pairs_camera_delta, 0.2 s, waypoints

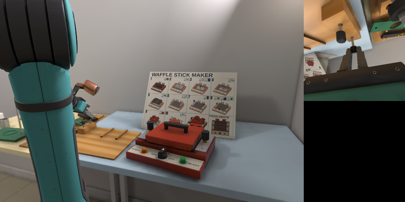R -317 75 966, 39 51 77, -86 -10 50, 14. Camera 368, -2 -97 -24

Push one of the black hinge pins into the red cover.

position x=+13 y=-35 z=-14 rotation rx=-2.6 ry=+2.9 rz=+2.2 grip=-14
